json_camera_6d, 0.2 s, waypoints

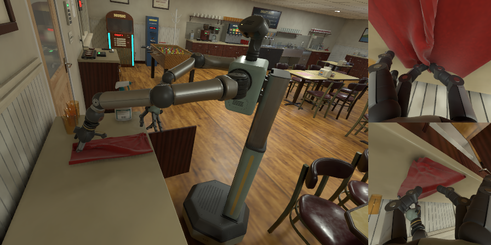R -229 19 1091, -40 91 -5, 84 35 -42, 30, tips 0 -25 145, 23 103 129, 0 23 146, -23 95 136. L -536 132 944, -55 73 41, 28 62 -73, 0, tips 0 8 146, 23 -78 145, 0 -8 149, -23 -78 145. Camera 1562, 11 -86 -49
{"right": {"position": [-0.229, 0.019, 1.091], "rotation": [0.365, 0.212, 0.906, 0.840, 0.345, -0.419], "gripper": 0.030, "thumb": [0.000, -0.025, 0.145], "index": [0.023, 0.103, 0.129], "middle": [0.000, 0.023, 0.146], "ring": [-0.023, 0.095, 0.136]}, "left": {"position": [-0.536, 0.132, 0.944], "rotation": [0.786, 0.292, 0.545, 0.277, 0.621, -0.733], "gripper": 0.000, "thumb": [0.000, 0.008, 0.146], "index": [0.023, -0.078, 0.145], "middle": [0.000, -0.008, 0.149], "ring": [-0.023, -0.078, 0.145]}}

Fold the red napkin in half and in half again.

{"right": {"position": [-0.229, 0.019, 1.091], "rotation": [0.366, 0.213, 0.906, 0.840, 0.345, -0.420], "gripper": 0.029, "thumb": [0.000, -0.025, 0.145], "index": [0.023, 0.103, 0.129], "middle": [0.000, 0.023, 0.146], "ring": [-0.023, 0.100, 0.131]}, "left": {"position": [-0.533, 0.138, 0.941], "rotation": [0.786, 0.292, 0.544, 0.278, 0.620, -0.734], "gripper": 0.000, "thumb": [0.000, -0.024, 0.126], "index": [0.023, -0.078, 0.145], "middle": [0.000, 0.038, 0.113], "ring": [-0.023, -0.078, 0.145]}}
